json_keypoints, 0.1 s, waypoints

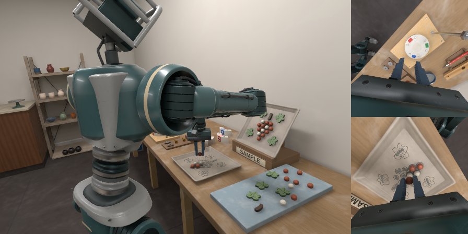R 418 -18 77, -1 0 -100, -59 81 1, 19. L 591 460 222, 1 -1 -100, 99 17 1, 30. Base. Camera -326 -569 528, 70 66 -27, 66 -75 -8
{"right": {"points": [419.0, -18.0, 196.9, 429.3, -33.3, 76.7, 406.2, -1.9, 77.1]}, "left": {"points": [589.9, 460.7, 342.1, 615.3, 464.3, 222.2, 566.2, 455.8, 221.9]}, "base": [0.0, 0.0, 0.000]}

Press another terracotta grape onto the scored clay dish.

{"right": {"points": [429.0, -0.4, 190.1, 440.5, -13.9, 70.0, 416.9, 14.5, 70.2]}, "left": {"points": [589.8, 460.6, 342.1, 615.2, 464.2, 222.3, 566.0, 455.6, 222.0]}, "base": [-0.3, 0.4, 0.000]}
